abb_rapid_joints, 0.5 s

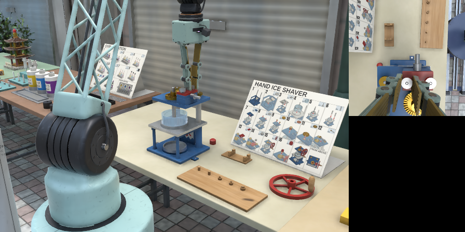R joints 72 22 109 0 49 -65, 233 -639 308, 0 0 -100, 14 99 0, 23. Torso joints 31. Base. Camera -679 415 686, 65 -68 -35, -73 -68 -3
MoveAbsJ [72.5,22.3,109.1,0.2,48.6,-64.6], vmax, fine, tool0;
g_MoveTo 22.9;
Set_torso [31.0];
Set_base [0.0,0.0,0.0];

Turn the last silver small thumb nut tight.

MoveAbsJ [72.5,22.3,109.2,0.2,48.5,-17.2], vmax, fine, tool0;
g_MoveTo 14.5;
Set_base [-0.2,0.0,0.0];
